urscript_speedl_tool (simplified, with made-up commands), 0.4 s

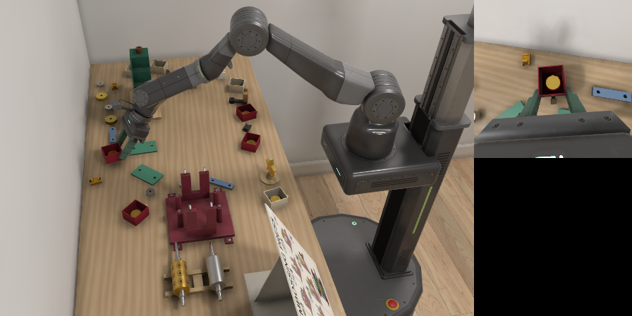R -350 1056 1201, -51 82 -25, -44 0 90, 49. Base. Camera 1097, 1 67 74, 100 -2 0

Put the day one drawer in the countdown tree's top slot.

speedl(in_tool([-0.037, 0.024, -0.082, -0.03, 0.00, 0.04]), a=5)
rq_move(150)
set_base([0.000, 0.000, 0.000])
